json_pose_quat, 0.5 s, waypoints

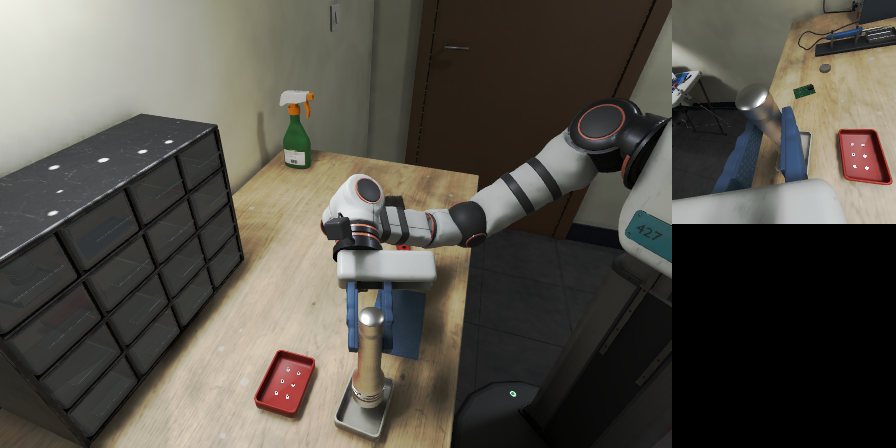R 576 -81 146, 42 82 -38, 89 -46 -1, 29. Camera 721 165 534, -34 -73 -59, -90 43 0
{"arm": {"position": [0.576, -0.081, 0.146], "rotation": [0.293, -0.710, -0.431, -0.473], "gripper": 0.029}}

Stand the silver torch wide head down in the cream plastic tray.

{"arm": {"position": [0.577, -0.079, 0.141], "rotation": [0.291, -0.710, -0.434, -0.472], "gripper": 0.000}}
